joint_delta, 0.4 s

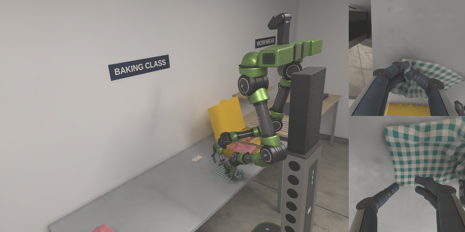R joints -44 8 72 -33 -52 -116, 460 85 77, 2 10 -100, -100 7 -1, 32, tips 0 -25 145, 12 24 146, -12 24 147. L joints -20 -31 97 -29 -25 -117, 300 130 34, 11 -28 -95, 97 26 4, 0, tips 0 5 145, 12 -3 147, -12 -3 147. Torso joints 817. Base. Camera -569 1332 1040, 73 -61 -32, -66 -74 -10

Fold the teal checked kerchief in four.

R517567406507528480500t500500500i500500500m500500500 L498499501498499503501t500477486i500520489m500520489 B500500500
